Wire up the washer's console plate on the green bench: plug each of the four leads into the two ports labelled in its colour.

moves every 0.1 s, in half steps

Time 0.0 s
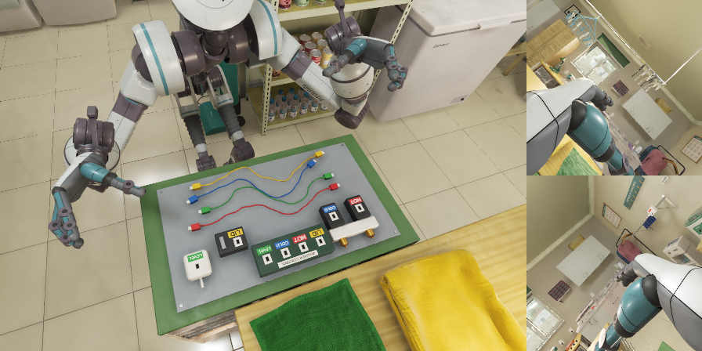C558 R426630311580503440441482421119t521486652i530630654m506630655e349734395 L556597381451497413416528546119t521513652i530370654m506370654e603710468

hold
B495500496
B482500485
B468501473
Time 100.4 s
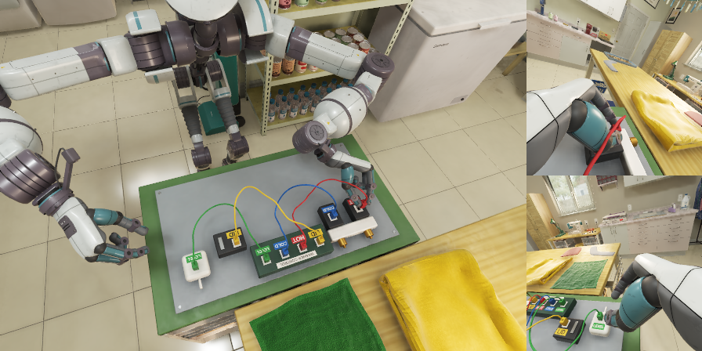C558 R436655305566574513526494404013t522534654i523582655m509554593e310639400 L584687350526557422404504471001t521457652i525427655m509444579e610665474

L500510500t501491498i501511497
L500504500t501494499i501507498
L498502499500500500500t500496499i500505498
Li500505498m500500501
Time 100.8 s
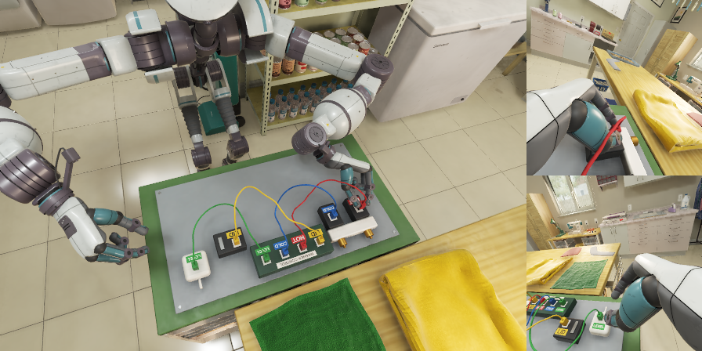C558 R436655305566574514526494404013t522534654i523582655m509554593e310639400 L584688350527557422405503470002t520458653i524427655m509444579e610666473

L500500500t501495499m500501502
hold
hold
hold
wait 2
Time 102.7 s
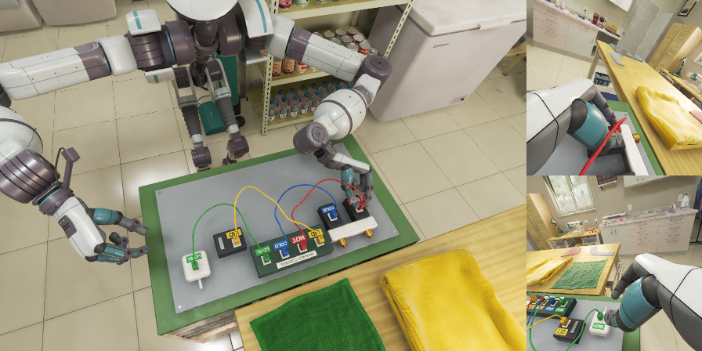C558 R436655305566574513526494404013t522534654i523582655m509554593e310639400 L584690351524557421405497469002t521458653i524428655m509445581e610668474

Lt501490497i501509497
Lt502487496i502513496
L501510498502500501500t503478493i504521492
L501516498504500502500t504473490i505527489
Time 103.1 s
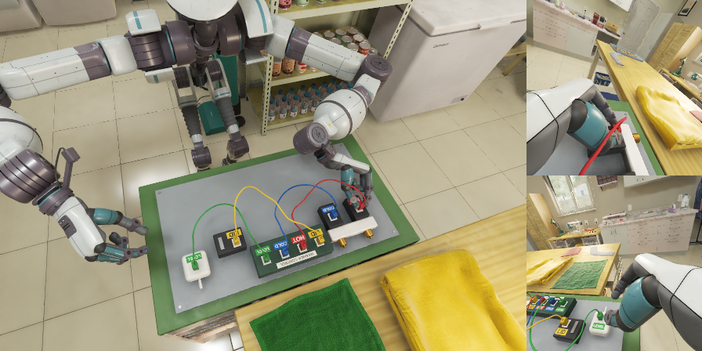C558 R436655305566574513526494404013t522534654i523582655m509554593e310639400 L584690351524558422405497469001t521457653i525428655m509444580e610668474

L501520498m500500499
L501524498504500502500e500500500
L500528496505502503500t503473490
L500530496505502503500
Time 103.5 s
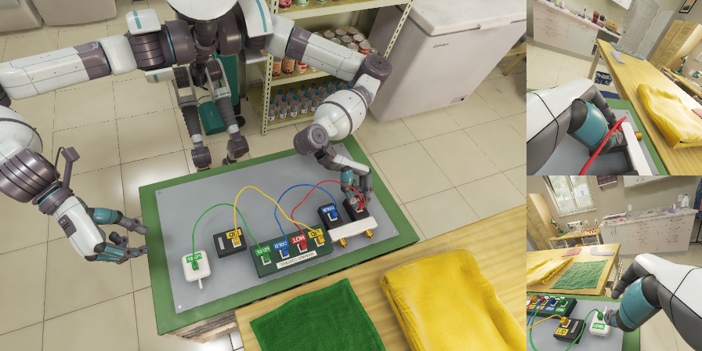C558 R436655305566574513527494404013t522534654i523582655m509554593e310638400 L584692351523559422405496469000t522457653i524429655m509444579e610668474

L499532497506500501500
L500538496
L500544496
L500548496
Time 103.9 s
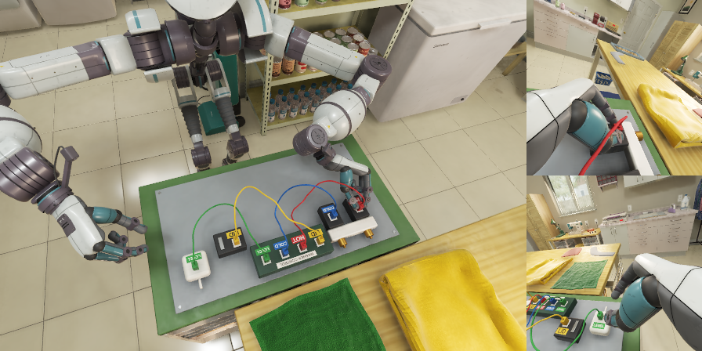C558 R435654306566574513526494404013t522534654i523582655m509554593e310638400 L584693351524559422405497469000t524457653i525429655m509444579e610669474

hold
L501546494
hold
hold
L501518494505500503500t499476491i503524490m500500501
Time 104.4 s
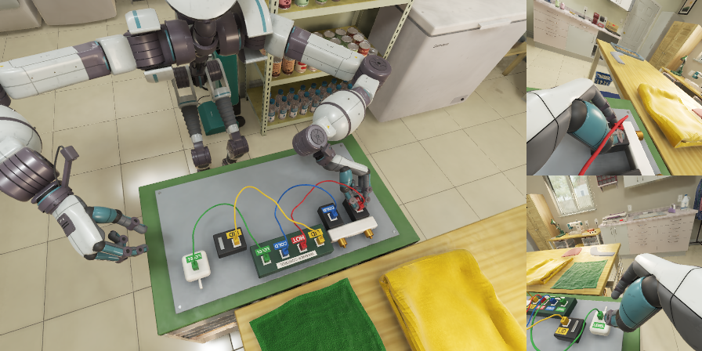C558 R435654306566574513526494404013t522534654i523582655m509554593e310638400 L583693351524558422405497469000t526457653i525428655m509444579e610669474

L500496496504500502500t497489496i501510495m500501506e500490496
L500494496t497504499i499495499m500502510
Lt498509501i499490500m500501506
Lt498510501i498490501
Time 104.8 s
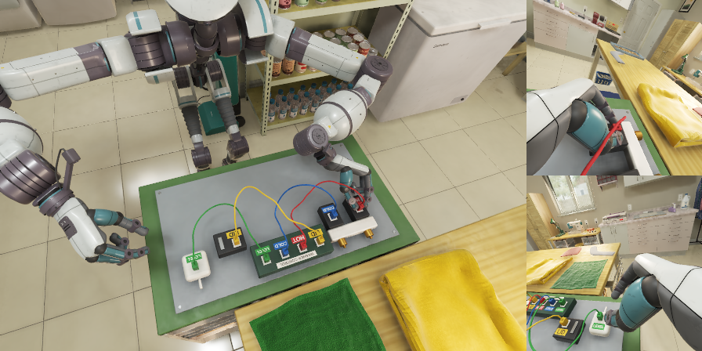C558 R436655305566574514527494404013t522534654i523582655m509554593e310639400 L583692350523560423405497469003t522458652i524425654m509446587e610668474

L500496504m499500503
L497482521t500503500i500498500
L492466543t501500500
L493448561t500499500i500501500m500500503e516474539
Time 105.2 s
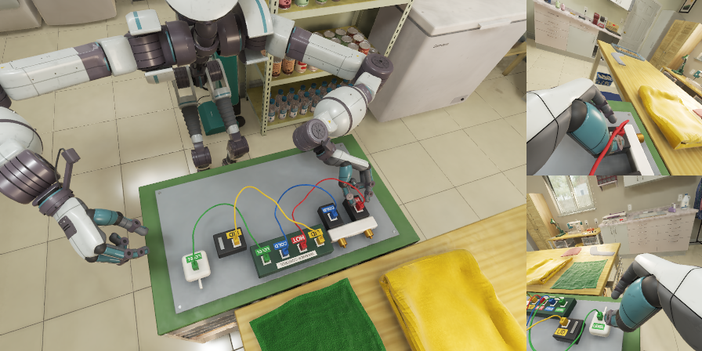C558 R436655305566574514527494404013t522534654i523582655m509554593e310639400 L583688355523560423405497469015t521467653i523417655m508446590e611667477

L497440570e519468547
L503434571e519468552
L510434570e518470555
L519430567e517468562
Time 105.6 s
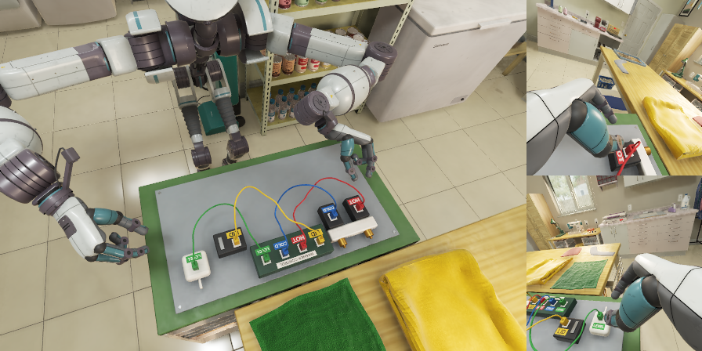C558 R436655305566574514527494404013t522534654i523582655m509554593e310639400 L583674370523559423405497469014t521466653i523418655m508446592e615660488

L525432563e517468566
L528438556
L528444547
L525458535
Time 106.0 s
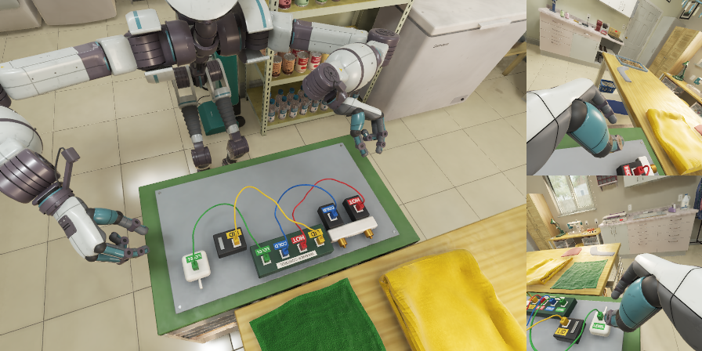C558 R436655305566574514527494404013t522534654i523582655m509554593e310638400 L589661382523560423405497469014t521466653i523418655m508446592e618655500

L520470523
L510486512
hold
L500500500
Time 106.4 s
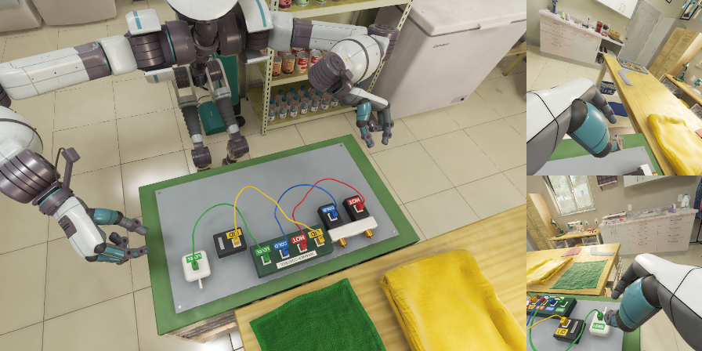C558 R436655305566574514526494404013t522534654i523582655m509554593e310638400 L591657385523560423405497469014t521466653i523418655m508446592e618653505

hold
hold
hold
hold
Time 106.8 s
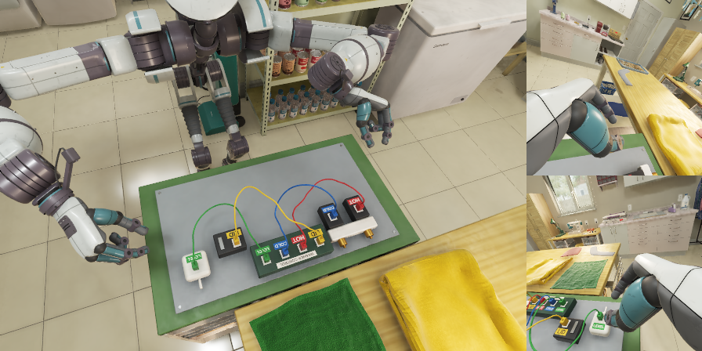C558 R436655305566574514526494404013t522534654i523582655m509554593e310638400 L591657385523560423405497469014t521466653i523418655m508446592e618653505

hold
hold
hold
hold
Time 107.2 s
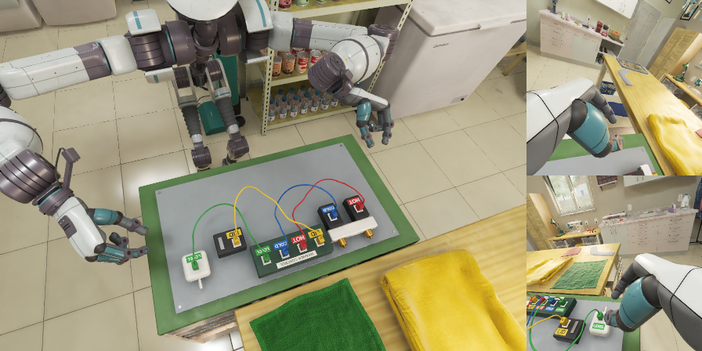C558 R436655305566574514526494404013t522534654i523582655m509554593e310638400 L591657385523560423405497469014t521466653i523418655m508446592e618653505

done
